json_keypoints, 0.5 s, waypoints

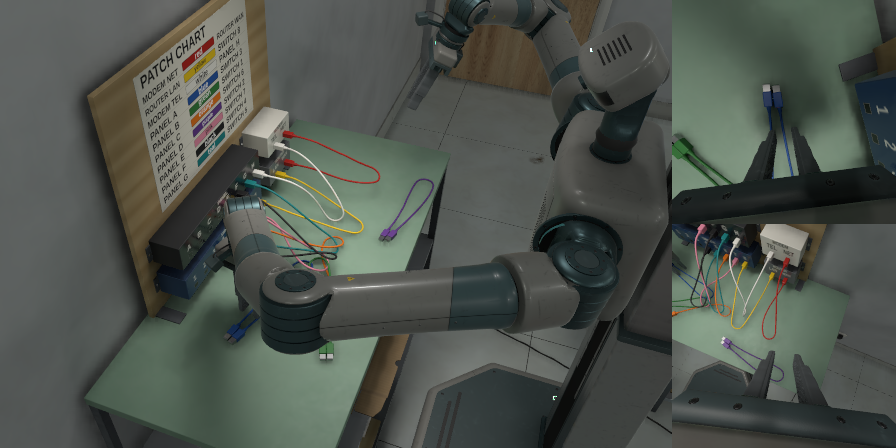R 471 -347 260, 36 10 -93, 25 -97 -1, 34. L 659 213 17, 1 3 -100, 98 -19 0, 28. Base. Camera 210 977 1054, 24 -70 -67, -94 -34 2
{"right": {"points": [427.2, -358.9, 370.8, 463.7, -320.9, 259.7, 477.4, -372.9, 259.4]}, "left": {"points": [657.8, 208.8, 136.6, 682.2, 208.1, 16.7, 635.3, 217.4, 16.6]}, "base": [0.0, 0.0, 0.000]}

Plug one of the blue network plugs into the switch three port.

{"right": {"points": [427.4, -358.7, 370.6, 463.9, -320.7, 259.5, 477.6, -372.8, 259.3]}, "left": {"points": [664.3, 245.2, 133.7, 688.7, 244.7, 13.8, 641.7, 254.0, 13.8]}, "base": [0.2, 0.0, 0.000]}
